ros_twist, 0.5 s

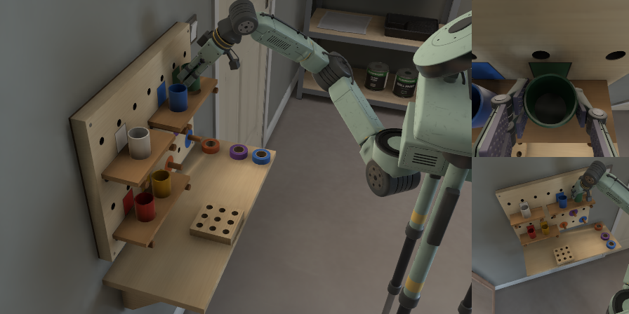R 835 -48 419, 64 0 -77, 0 -100 0, 50. Base. Camera 311 1156 1100, 24 -76 -60, -95 -31 2

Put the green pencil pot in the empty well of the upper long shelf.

twist: {linear: {x: 0.004, y: -0.001, z: -0.025}, angular: {x: 0.00, y: -0.01, z: 0.01}}
gripper: {position: 0.044}
cmd_vel: {linear: {x: 0.000, y: 0.000}, angular: {z: 0.000}}
